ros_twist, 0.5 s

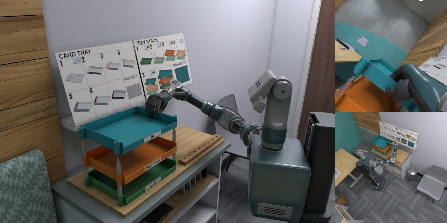R 534 -284 1059, 15 67 -73, 18 71 68, 4, tips 16 36 124, 22 58 125, 4 52 124, -12 52 122, -27 57 109. Base. Camera 171 909 1566, 23 -90 -36, -97 -25 0

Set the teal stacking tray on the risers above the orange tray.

twist: {linear: {x: 0.001, y: -0.001, z: -0.033}, angular: {x: 0.03, y: -0.02, z: 0.00}}
gripper: {position: 0.000}
thumb: {thumb_x: 0.000, thumb_y: 0.000, thumb_z: 0.000}
index: {index_x: 0.000, index_y: 0.000, index_z: 0.000}
middle: {middle_x: 0.000, middle_y: 0.000, middle_z: 0.000}
ring: {ring_x: 0.000, ring_y: 0.000, ring_z: 0.000}
little: {little_x: 0.000, little_y: 0.000, little_z: 0.000}
cmd_vel: {linear: {x: 0.000, y: 0.000}, angular: {z: 0.000}}
